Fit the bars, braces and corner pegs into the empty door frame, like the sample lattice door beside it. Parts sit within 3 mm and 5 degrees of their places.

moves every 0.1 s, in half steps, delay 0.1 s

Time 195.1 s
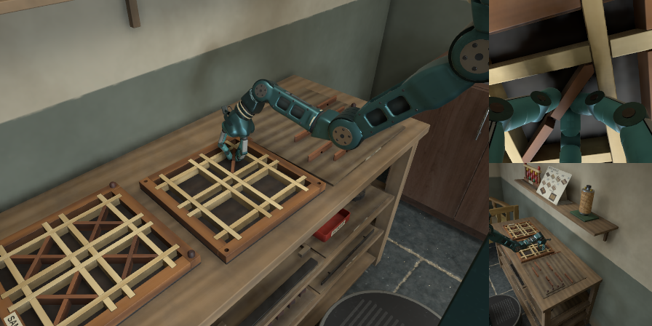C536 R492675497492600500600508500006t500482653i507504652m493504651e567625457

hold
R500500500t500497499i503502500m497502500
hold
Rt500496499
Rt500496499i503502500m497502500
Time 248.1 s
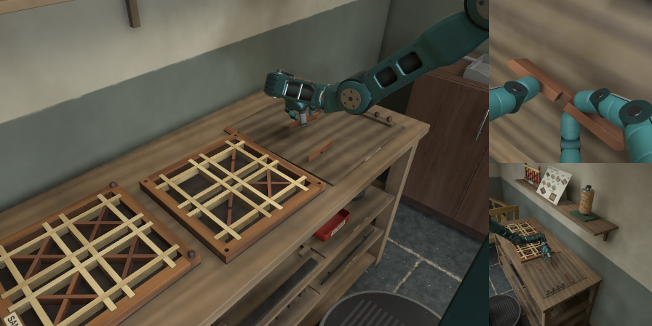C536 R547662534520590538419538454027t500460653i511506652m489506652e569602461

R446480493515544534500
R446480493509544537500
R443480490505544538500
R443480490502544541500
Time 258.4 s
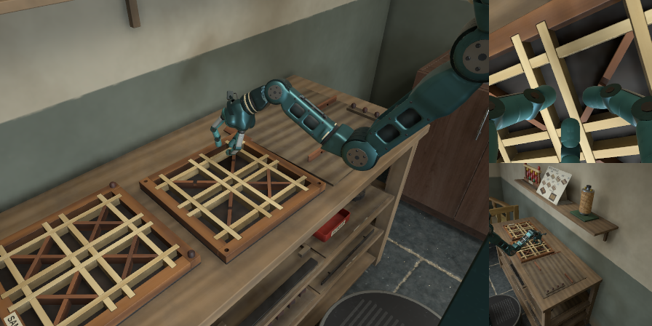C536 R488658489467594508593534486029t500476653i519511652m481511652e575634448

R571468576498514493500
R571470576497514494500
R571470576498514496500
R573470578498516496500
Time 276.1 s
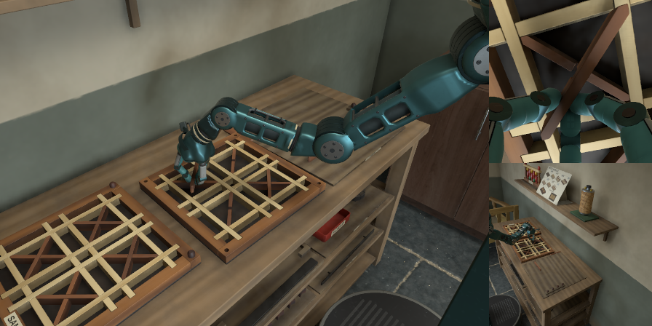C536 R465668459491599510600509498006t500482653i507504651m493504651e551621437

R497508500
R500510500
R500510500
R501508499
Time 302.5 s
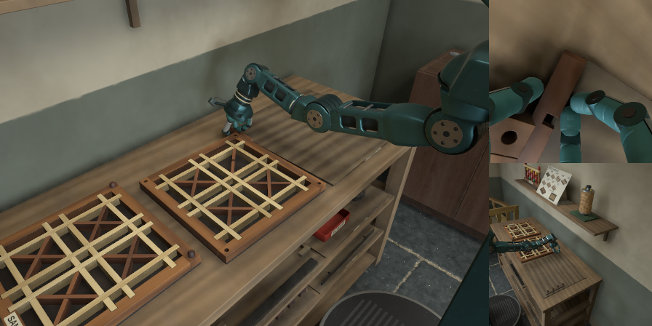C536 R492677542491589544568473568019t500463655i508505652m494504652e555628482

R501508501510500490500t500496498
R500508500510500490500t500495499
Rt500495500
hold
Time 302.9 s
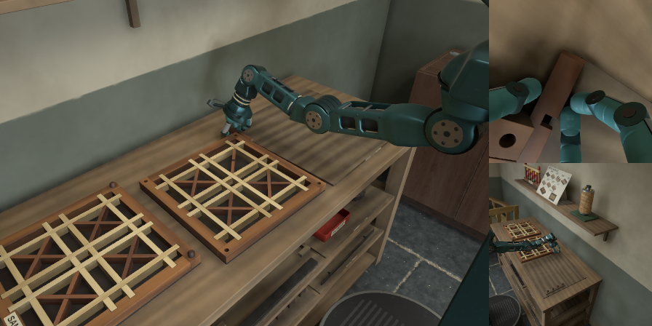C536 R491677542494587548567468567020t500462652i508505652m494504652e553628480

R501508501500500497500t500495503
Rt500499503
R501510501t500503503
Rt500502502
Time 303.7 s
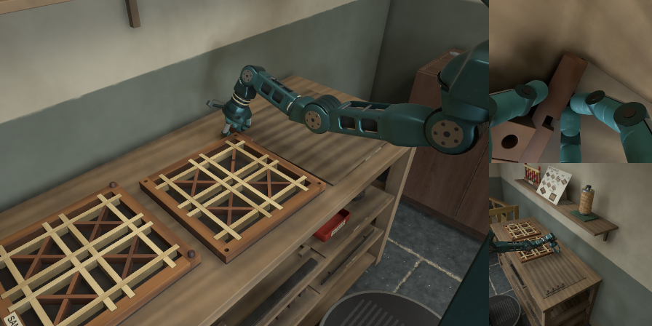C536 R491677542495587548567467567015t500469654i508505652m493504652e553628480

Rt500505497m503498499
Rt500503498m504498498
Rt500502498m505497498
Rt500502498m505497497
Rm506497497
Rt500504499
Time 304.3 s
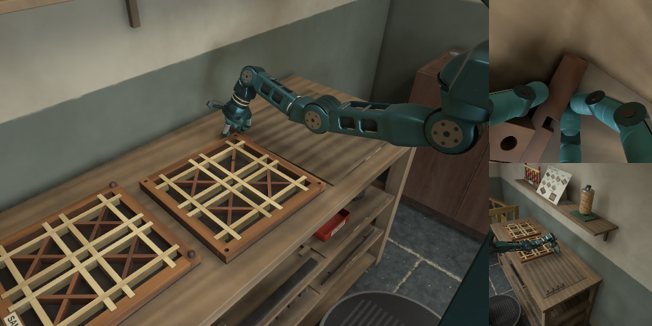C536 R491677542495587549567467567015t500468651i508504652m494503651e553628480

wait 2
R503502503
R503498503
R504492504
R504488504
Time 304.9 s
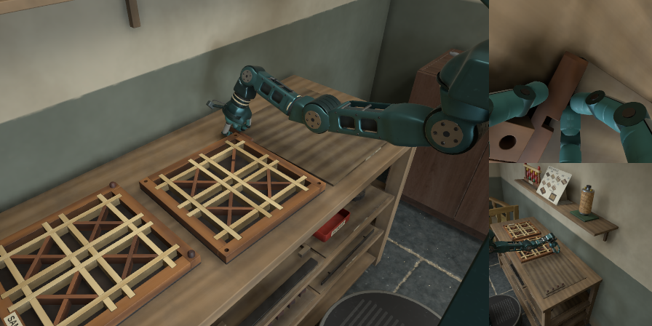C536 R492677542496587548566466567015t500469652i508505652m495503651e553628480

R504486504t500499501m499500500
R503484503
R504484504
R504488504
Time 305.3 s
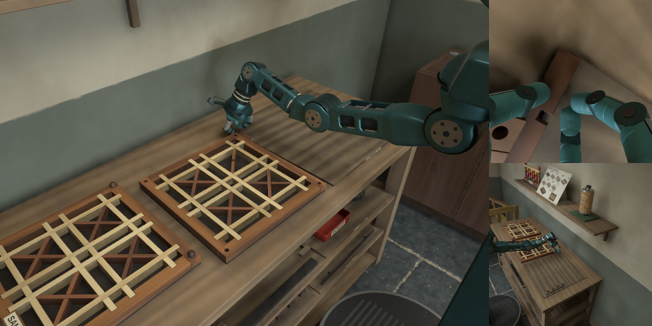C536 R493674543496587549566466567015t500469652i508505652m494504652e553627481

hold
hold
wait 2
Rt500492500
Rt500491501
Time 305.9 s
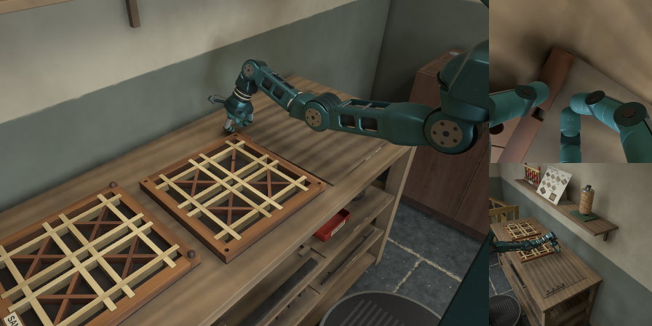C536 R493673543496587549566466567015t500469653i508504652m493504652e553627481

Rt500490501
Rt500490500
Rt500491500
Rt500492499
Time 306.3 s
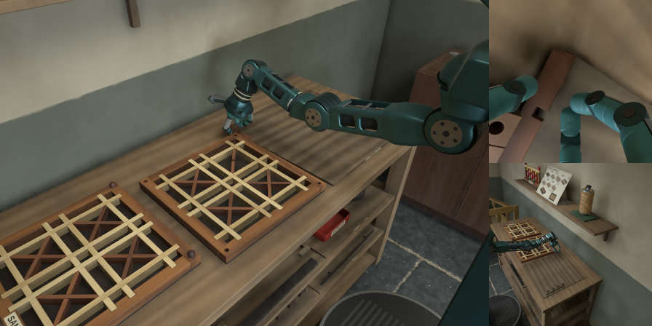C536 R493673543496587549566466567024t500456653i508504652m493504652e553627481

hold
hold
hold
hold
R493498513499498513500
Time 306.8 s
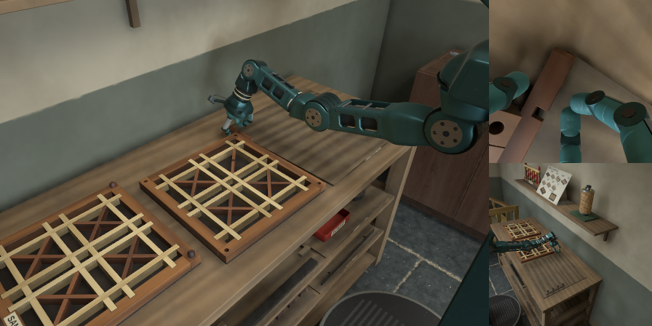C536 R493673543496587549566466567028t500450652i508504652m493504652e553627481

R486496523498496523500
R489508520498498517500
R495520509
R499524501
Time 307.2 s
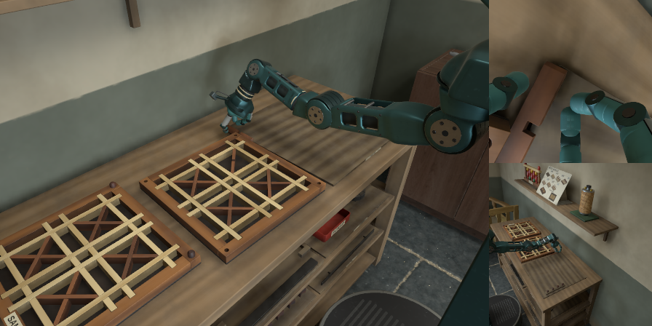C536 R491674547486587547569474568028t500450652i508504652m493504652e556626483

R500516500
R501508501
hold
hold
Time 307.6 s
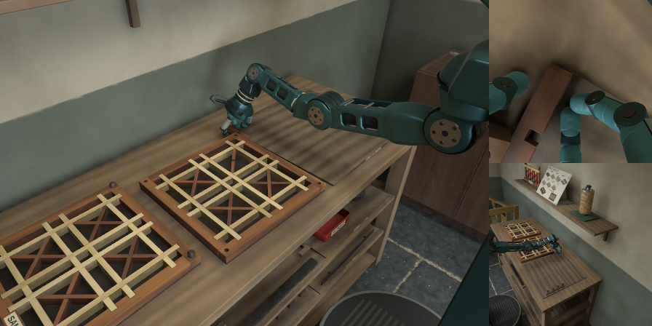C536 R491676547486587547569474568028t500450652i508504652m493504652e556627483

Rt500501500
hold
R504502504
R507504507
R507504507t500501501
R506502506
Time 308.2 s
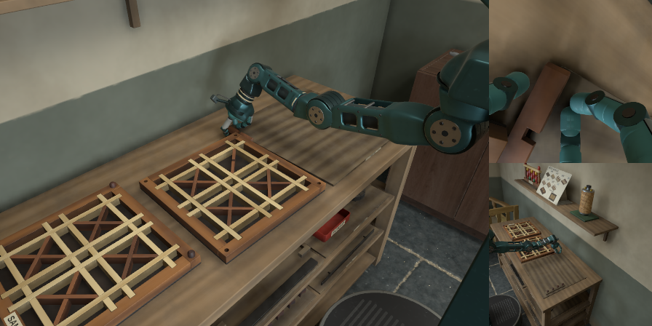C536 R491676547485587547569475568028t500450652i508504652m493504652e556627484

R507500507
R509498508t500501500
R512494508t500500499
R510492507
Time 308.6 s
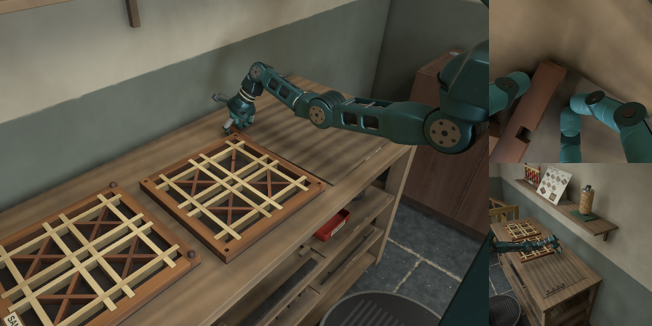C536 R493676548486587547569475568028t500451653i508504652m493504652e557627484

R509492505t500499498
R509494505
R510496507t500500499
R512498508
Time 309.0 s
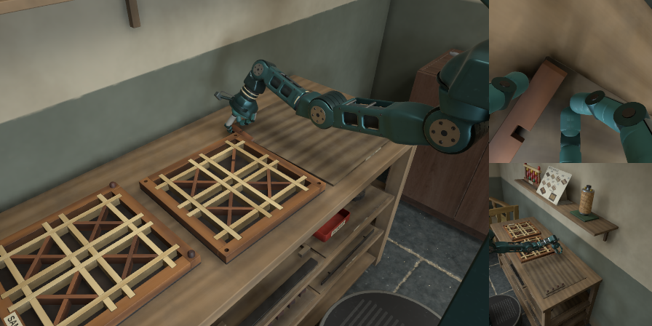C536 R495675550486587547569474568028t500450651i508504652m493504652e558627485

R513498510t500500501
R514500508
R510500504
hold
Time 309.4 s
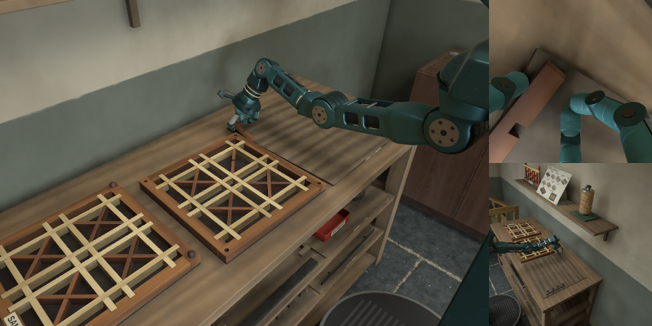C536 R497674552486587547569474568028t500449652i508504652m493504652e560628486

hold
hold
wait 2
R499498501
hold
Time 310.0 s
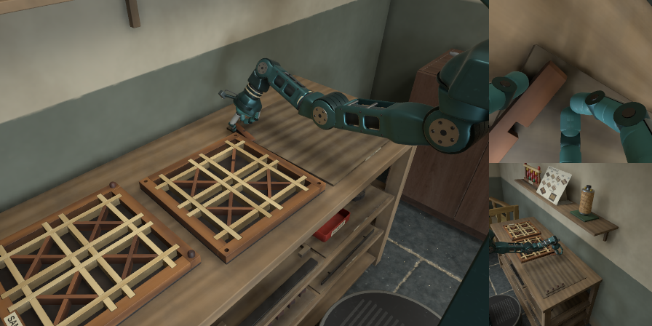C536 R498675552486587547569474568028t500449652i508504652m493504652e560629486

hold
hold
R506502500500504500500
R511502503500510500500
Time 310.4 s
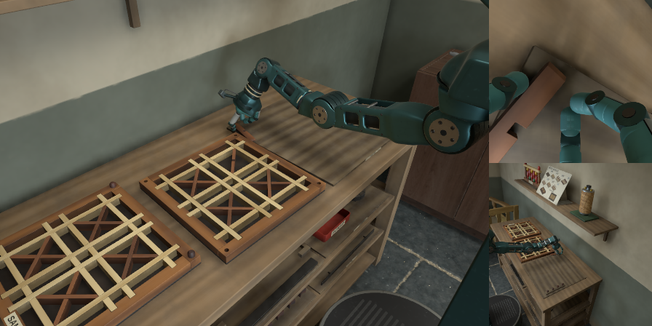C536 R498674552486587547569474568028t500449652i508504652m493504652e560628486

R519500507500516500500
R524502509500520500500t500503501
R530502509500524500500t500508501
R530502506500526500500t500506501
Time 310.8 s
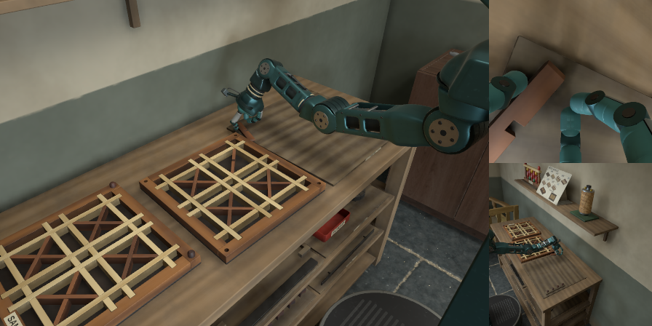C536 R502674553491587548576475559028t500449653i508504652m493504652e561632485

R531502505501528499500t500505500
R533502503501530499500t500501500
R534502499501530499500t500497499
R534502499500530500500t500492498
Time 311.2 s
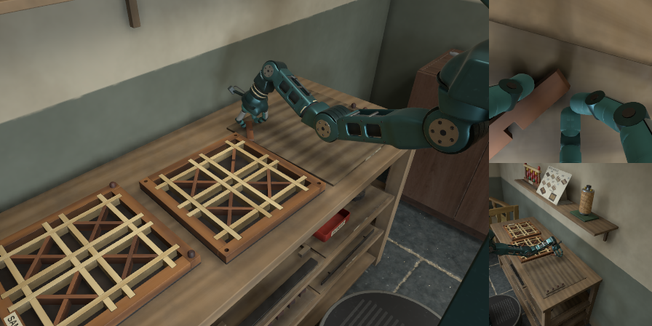C536 R509674554501587550587475542025t500454653i508504652m493504652e563638484

R532502498499528499500t500490498
R534502496500528497500t500491498
R530502495501526499500t500496500
R525502494501522499500t500502501
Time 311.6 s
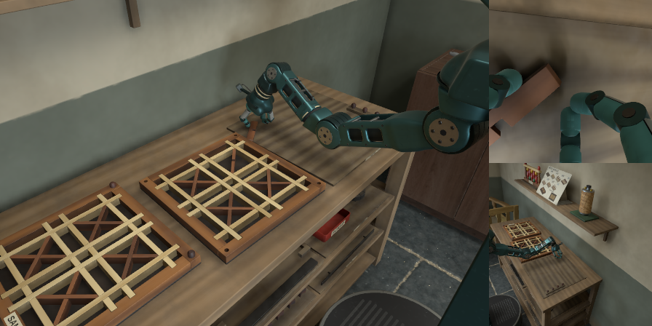C536 R516674553511587548594475524033t500443651i508504652m493504652e564642482

R520502494500518497500
R515502495499514499500
R506500497
R500494500
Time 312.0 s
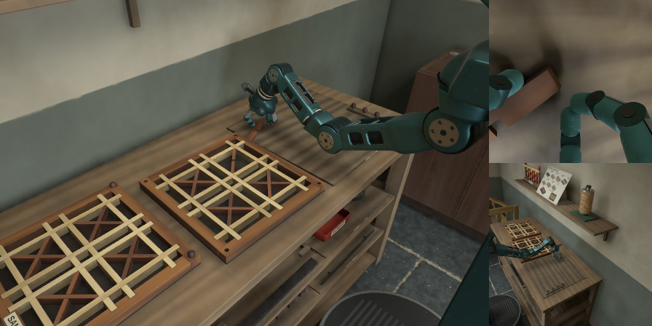C536 R520674552517587546596475512031t500445652i508504652m493504652e565645480

R496482502
R496470502501500499500
R497462500
R497462500
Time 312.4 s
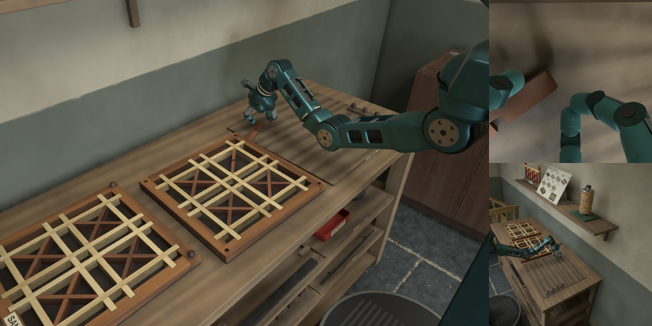C536 R519670552518587546596474512031t500446652i508504652m493504652e564644481

R499476499
hold
hold
hold
R497496497494506503500
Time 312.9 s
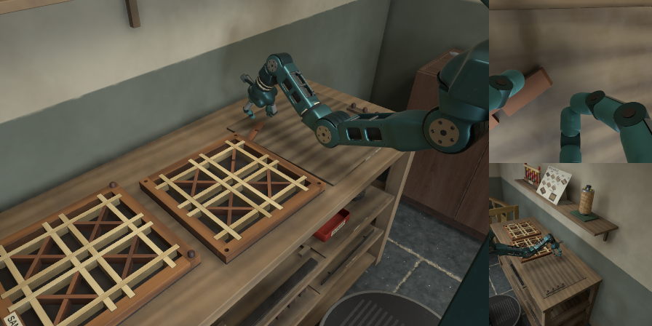C536 R519666552518587546596474512031t500446652i508504652m493504652e563641482

R493494493490512504500
R488490489483520506500
R487492485479526510500
R485490483478528515500
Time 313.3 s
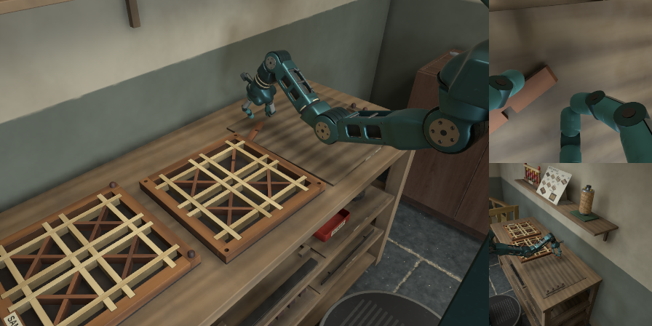C536 R518665550519590539597477506031t500446652i508504652m493504652e562638483

R485494483478528515500
R485494483478528515500
R485496483479528516500
R487498482481528517500
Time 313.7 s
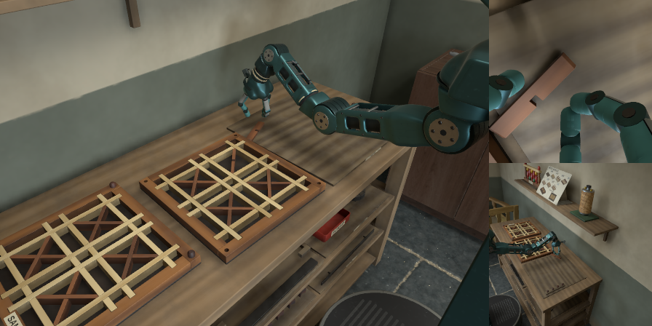C536 R515664546515597520598487488031t500446652i508504652m493504652e561632486

R487498482481528517500
R488500483485524516500
R490502488489520514500
R493502490492514512500
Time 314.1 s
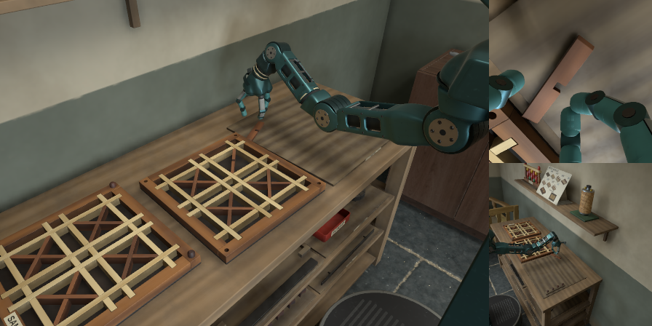C536 R512663542506600505595496470031t500446652i508504652m493504652e562631487

R496502493493510507500
hold
hold
hold
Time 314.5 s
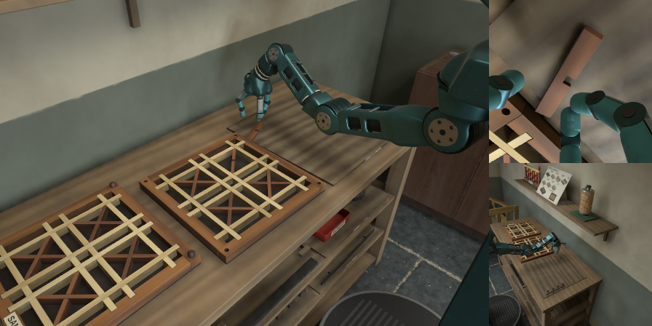C536 R510664541500600500593500463031t500446652i508504652m493504652e563633487

Rt500498501i501501501m498501501
Rt500491503i517510506m482510507
Rt500480503i542524507m458524508
Rt500477501i553530503m447531503
Rt500482499i550529495m450529495
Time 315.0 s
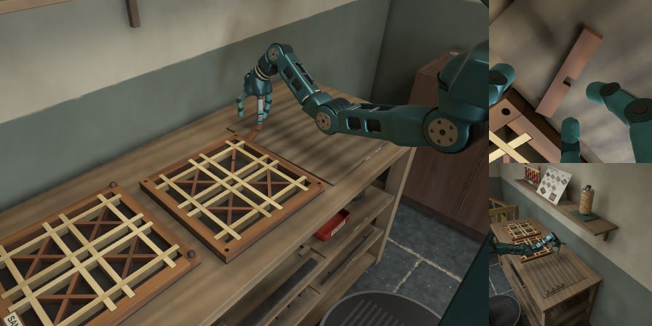C536 R510664541500600500593500463078t500432655i532518660m469518660e563633487

Rt500488498m468519492
Rt500493498
hold
Rt500498499
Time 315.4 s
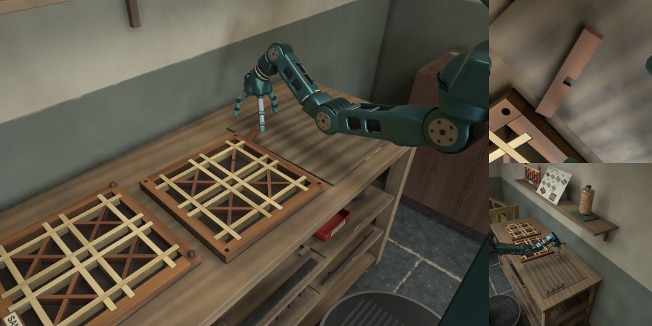C536 R510664541500600500593500463148t500416653i571541654m428541653e563633487

R500504500t500512500i497498499m503498500
R500514500t500516500i492495499m509495500
R500522500t500513500i491495499m510494500
R500524500t500507499i491495499m509495499
